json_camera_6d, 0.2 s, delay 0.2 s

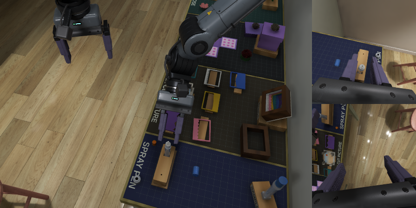R -170 -126 649, 2 61 80, -99 12 -7, 94. L 35 90 695, -17 98 8, -98 -18 13, 32. Base. Camera 752, 0 -59 -81
{"right": {"position": [-0.170, -0.126, 0.649], "rotation": [0.141, 0.786, -0.601, -0.990, 0.124, -0.070], "gripper": 0.094}, "left": {"position": [0.035, 0.090, 0.695], "rotation": [-0.142, 0.052, -0.989, -0.975, -0.179, 0.131], "gripper": 0.032}, "base": [0.000, 0.000, 0.000]}

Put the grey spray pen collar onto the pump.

{"right": {"position": [-0.170, -0.126, 0.649], "rotation": [0.141, 0.786, -0.601, -0.990, 0.124, -0.070], "gripper": 0.094}, "left": {"position": [0.035, 0.063, 0.659], "rotation": [-0.142, 0.054, -0.988, -0.975, -0.180, 0.130], "gripper": 0.032}, "base": [0.000, 0.000, 0.000]}
